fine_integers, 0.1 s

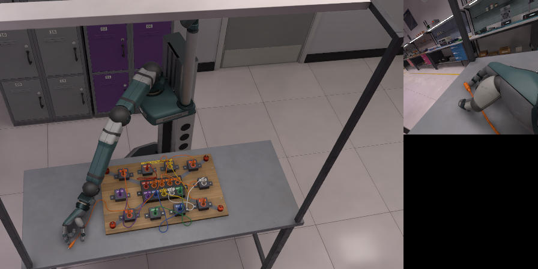R 660 606 12, 9 86 -50, 99 -11 0, 26, tips 15 19 125, 15 76 126, 7 44 74. Base. Camera 693 1546 1846, -35 -54 -77, -89 44 10
65971,60593,1163,-16800,-15073,-9752,2621,1544,1852,12454,1486,7588,12555,665,4357,7418,0,0,0

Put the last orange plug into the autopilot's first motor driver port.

65889,60663,1018,-16822,-15068,-9725,2649,1390,1762,12456,1468,7436,12551,659,4369,7367,5,0,-3
